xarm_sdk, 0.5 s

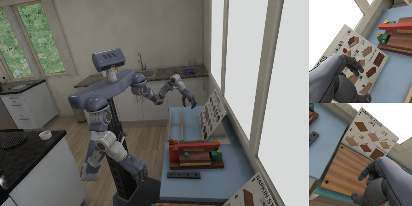R 413 -360 243, 0 0 -100, 99 17 0, 18, tips 15 24 125, 16 69 125, 7 44 74, -10 40 66, -22 39 59. L 411 360 244, 0 0 -100, -99 17 0, 50, tips 15 -14 125, 24 -79 125, 6 -79 125, -10 -40 66, -21 -39 60. Base. Camera 820 -789 887, -48 76 -43, 87 47 -13
right.set_servo_cartesian([413.2, -360.1, 242.6, -179.9, 0.2, 99.9])
right.set_gripper_position(158)
right.move_thumb(15.0, 23.6, 124.8)
right.move_index(15.6, 69.1, 125.4)
right.move_middle(6.6, 43.8, 73.8)
right.move_ring(-9.9, 40.0, 65.7)
right.move_little(-21.6, 39.1, 59.0)
left.set_servo_cartesian([410.6, 359.6, 243.9, -179.9, 0.2, -99.6])
left.set_gripper_position(439)
left.move_thumb(14.7, -14.5, 124.5)
left.move_index(23.6, -79.2, 125.3)
left.move_middle(6.2, -79.0, 125.2)
left.move_ring(-9.9, -40.2, 65.7)
left.move_little(-21.5, -38.7, 59.6)
base.move(0.0, 0.0, 0.0)

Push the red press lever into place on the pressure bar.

finish()
